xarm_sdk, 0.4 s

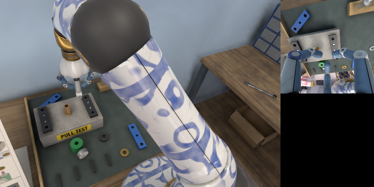R 539 146 939, 0 0 -100, -65 -76 0, 28, tips 0 -22 133, 20 11 133, -19 11 133. Base. Camera 42 229 1453, 56 -40 -73, -47 -88 11
arm.set_servo_cartesian([538.8, 145.7, 938.8, -179.9, 0.2, -40.2])
arm.set_gripper_position(170)
arm.move_thumb(0.0, -22.0, 132.7)
arm.move_index(19.6, 10.7, 132.6)
arm.move_middle(-19.1, 11.4, 132.5)
base.move(0.0, 0.0, 0.0)

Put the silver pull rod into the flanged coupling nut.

arm.set_servo_cartesian([567.3, 52.9, 962.5, -179.8, 0.2, -28.5])
arm.move_thumb(0.0, -22.4, 132.6)
arm.move_index(19.8, 10.7, 132.5)
arm.move_middle(-18.9, 11.2, 132.5)
